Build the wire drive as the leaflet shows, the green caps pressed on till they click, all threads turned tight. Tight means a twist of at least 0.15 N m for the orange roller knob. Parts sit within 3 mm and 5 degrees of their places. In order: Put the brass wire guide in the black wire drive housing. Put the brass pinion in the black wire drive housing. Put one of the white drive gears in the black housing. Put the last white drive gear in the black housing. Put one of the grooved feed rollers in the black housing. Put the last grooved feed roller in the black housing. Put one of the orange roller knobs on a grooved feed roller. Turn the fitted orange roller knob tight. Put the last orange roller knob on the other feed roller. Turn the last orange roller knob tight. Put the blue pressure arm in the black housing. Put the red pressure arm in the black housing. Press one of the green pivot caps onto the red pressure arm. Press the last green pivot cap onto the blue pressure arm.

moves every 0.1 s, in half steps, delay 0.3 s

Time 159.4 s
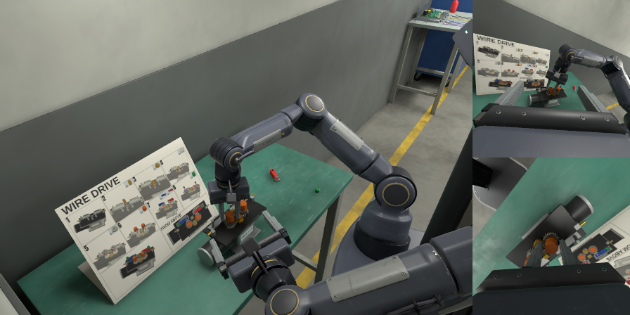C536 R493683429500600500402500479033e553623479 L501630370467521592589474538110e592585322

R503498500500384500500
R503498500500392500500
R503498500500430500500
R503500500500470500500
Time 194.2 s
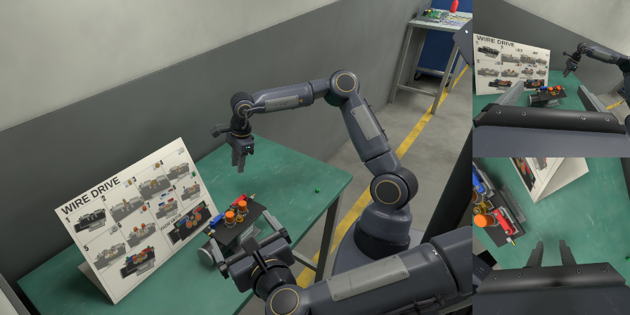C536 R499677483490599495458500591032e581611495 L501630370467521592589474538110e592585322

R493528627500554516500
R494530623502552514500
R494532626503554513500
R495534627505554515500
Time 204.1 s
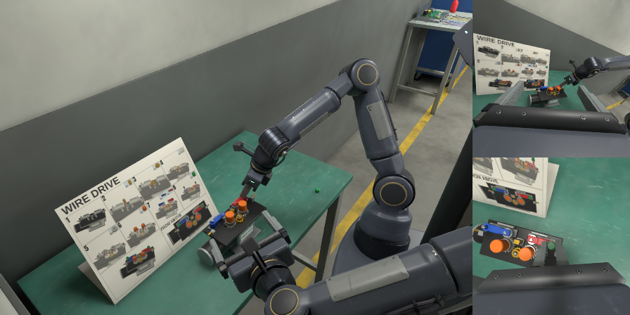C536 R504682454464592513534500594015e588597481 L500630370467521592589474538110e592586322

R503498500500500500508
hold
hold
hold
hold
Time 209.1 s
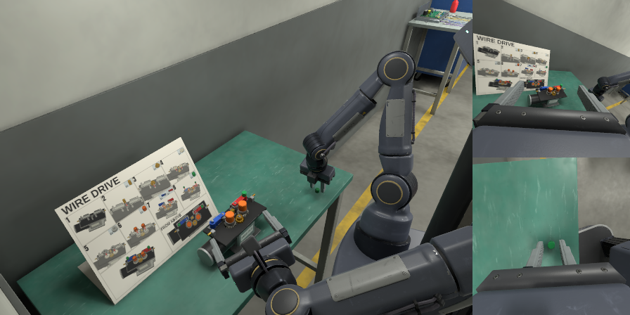C536 R572707487518596523579500439032e611589477 L501630370467521592589474538110e592585322

hold
R500502500500500500493
R500502500500500500493
hold
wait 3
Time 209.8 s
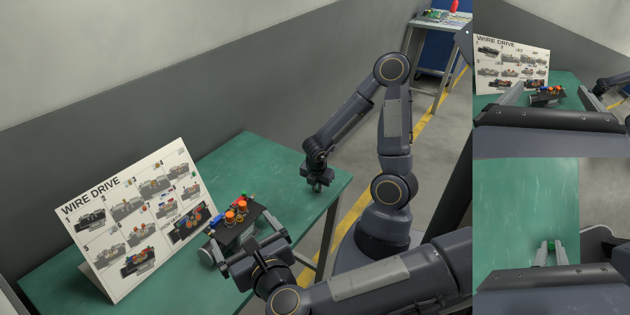C536 R572709487519595523579500439015e609591479 L501630370467521592589474538110e592586322

R497490500
R492476499498498501500
R471458496498490501500
R445450491500480500500
R414448489500466500500
R394454483500456500500
R383460479501448502500
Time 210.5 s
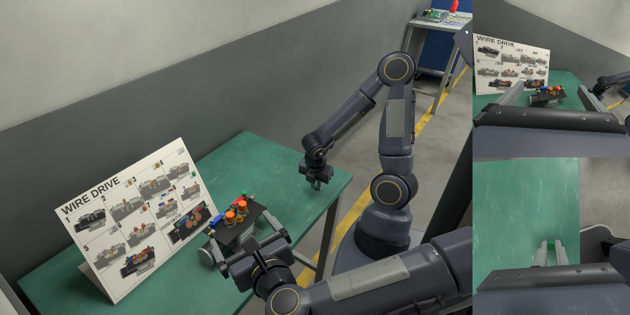C536 R570704487517596523581500441015e611590477 L501630370467521592589474538110e592586322

R376466474501442502500
R372468470500436500500
R378472465500434500500
R376472456500426503500
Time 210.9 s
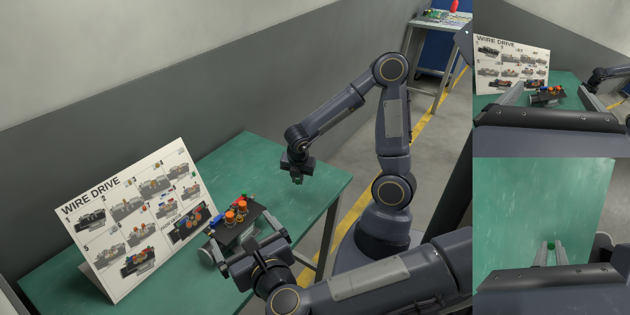C536 R549695483510596527594500466015e605591478 L501630370467521592589474538110e592586322

R383474452500426503500
R388472443500424503500
R396472436500422500500e443530507
R407472427501422502500
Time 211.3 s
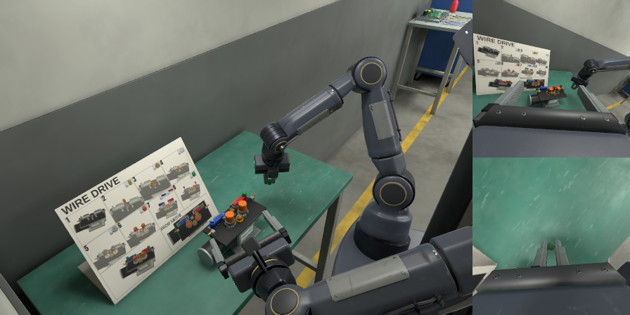C536 R523689476497596529599499514015e591595481 L501630370467521592589474538110e592586322

R410474419498422501500
R419474408498422501500
R431476404498424501500
R441478400500430503500
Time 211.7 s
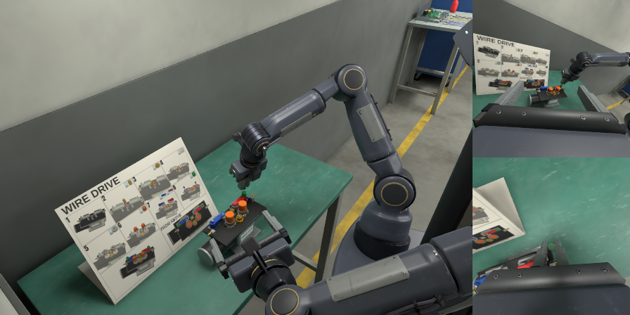C536 R501683463482596523577499563015e578601481 L501630370467521592589474538110e592586322

R453480401500436503500
R468488417501450502500
R479494432500462500500
R486500449500474500500
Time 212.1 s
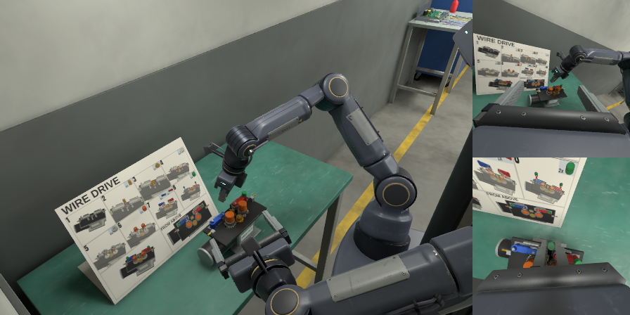C536 R487679446474596511539500592015e567607478 L501630370467521592589474538110e592586322

R490504464498482501500
R496508477498490501500
R501510489500494500500
R502506496500498500500
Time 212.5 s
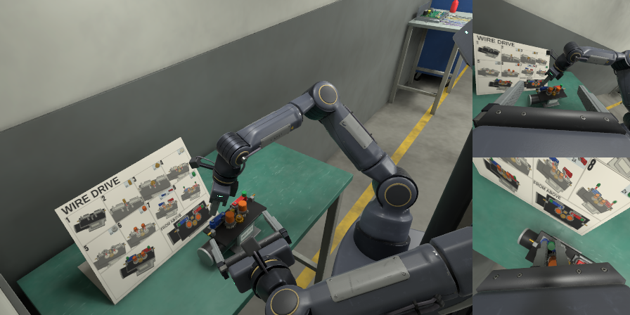C536 R480677430471596502507500600015e559611474 L501630370467521592589474538110e592586322

hold
hold
hold
hold
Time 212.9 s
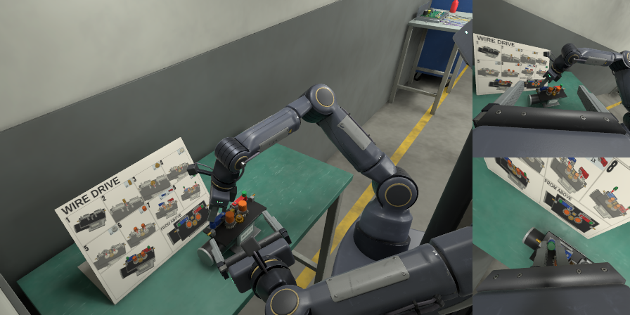C536 R479679425471596500500500600015e558612473 L501630370467521592589474538110e592586322

hold
hold
R504498502
hold
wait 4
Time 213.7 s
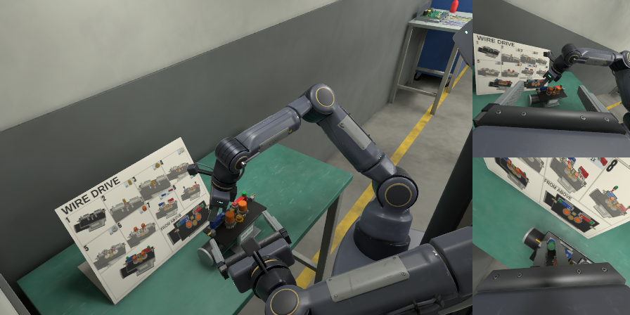C536 R479679426471596500500500600015e558612473 L501630370467521592589474538110e592586322

hold
R503500500
R502502499
R502506499
R503510500
R503512500
R503512500
R503512500
R503512500
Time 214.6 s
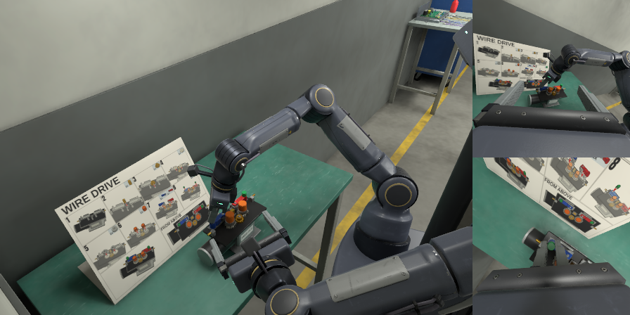C536 R479680425471596500500500600015e558613473 L501630370467521592589474538110e592586322

R503516500
R503522500
R503526500
R503528500
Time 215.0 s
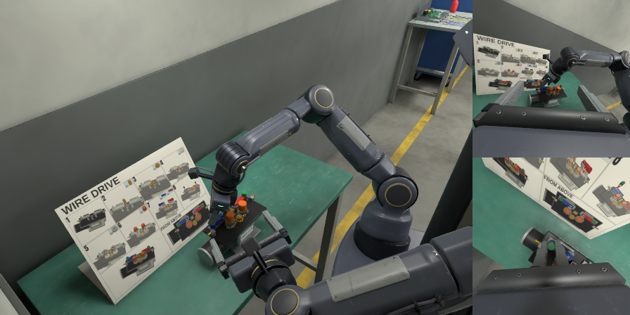C536 R479682425471596500500500600015e557613473 L501630370467521592589474538110e592586322

hold
hold
R503512500
R503500500
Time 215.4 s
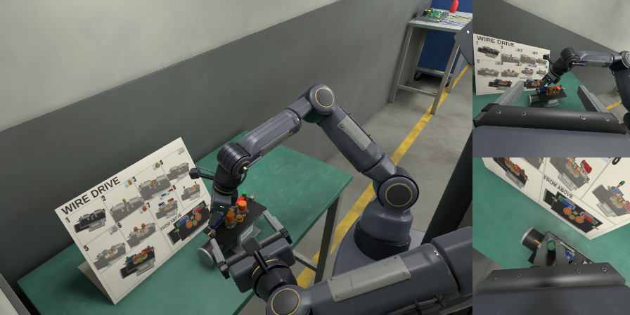C536 R479682425469595500500500600015e557613473 L501630370467521592589474538110e591585322

R503496500
R503492500
hold
hold
hold
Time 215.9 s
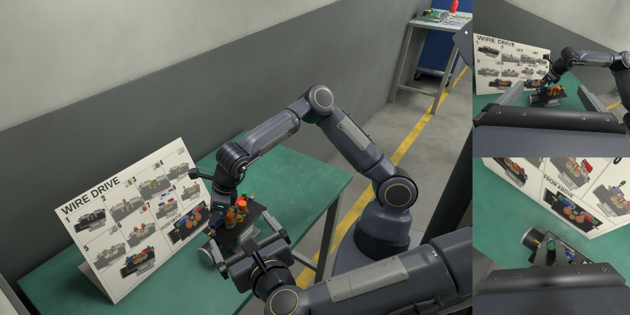C536 R479682425471596500500500600015e557613473 L500630370467521592589474538110e592586322

R502494499500500500510
R502498499500500500508
hold
hold
hold
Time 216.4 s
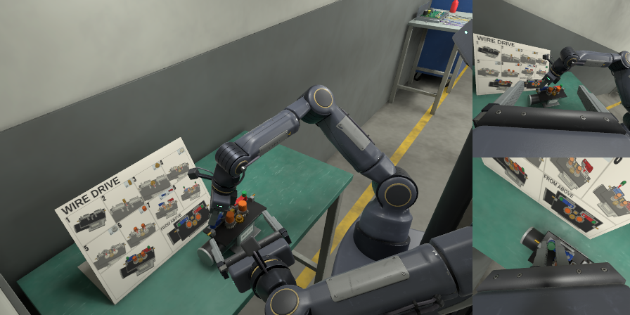C536 R479682425471596500500500600016e557613473 L501630370467521592589474538110e592586322

hold
hold
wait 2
R507488502
R513476502
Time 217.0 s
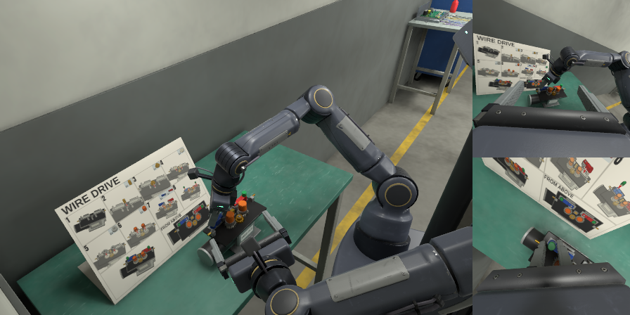C536 R479682425471596500500500600023e557613473 L501630370467521592589474538110e592586322

R528456502
R541442505500500500527
R549434505
R549440505
R535458504
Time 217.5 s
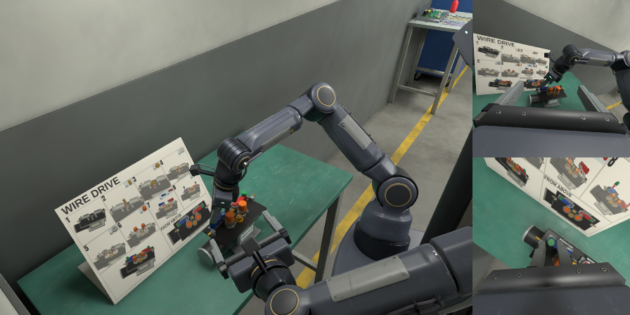C536 R482678425471596500500500600023e560611474 L501630370467521592589474538110e592586322

R523474502
R511488501500500500500
hold
hold
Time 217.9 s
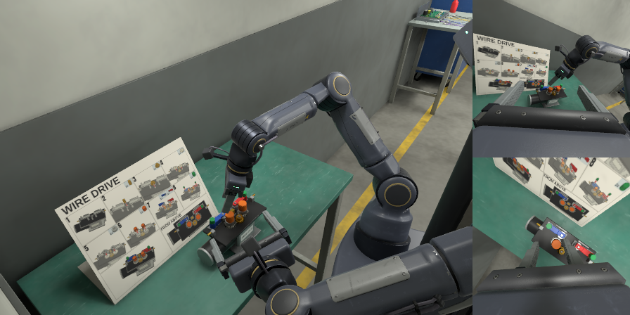C536 R490667426471596500500500600049e568604475 L501630370467521592589474538110e592586322

R503500500
hold
hold
hold
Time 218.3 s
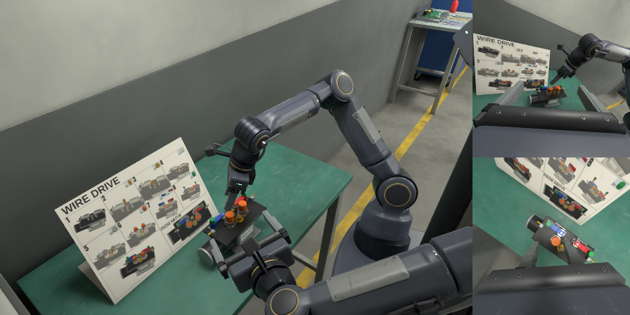C536 R492665427471596500500500600050e570603476 L501630370467521592589474538110e592586322

hold
hold
hold
hold
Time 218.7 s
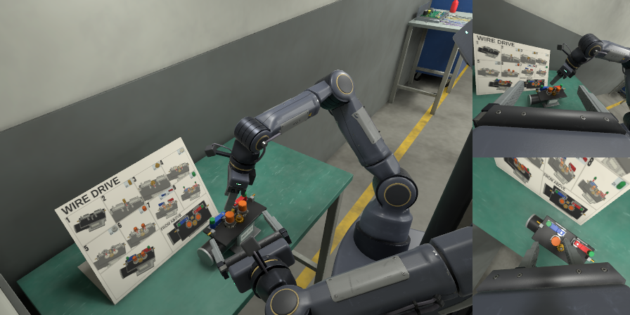C536 R492665427471596500500500600050e570603476 L501630370467521592589474538110e592586322

hold
hold
hold
hold
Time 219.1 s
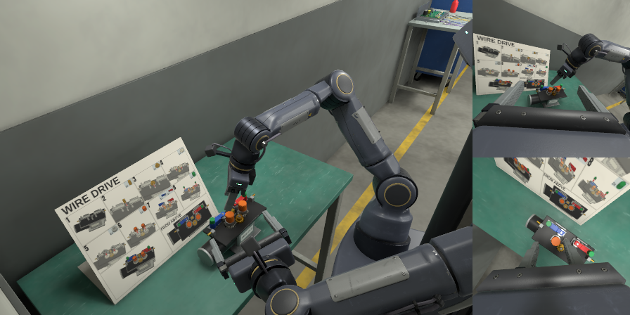C536 R492665427471596500500500600050e570603476 L501630370467521592589474538110e592586322

done
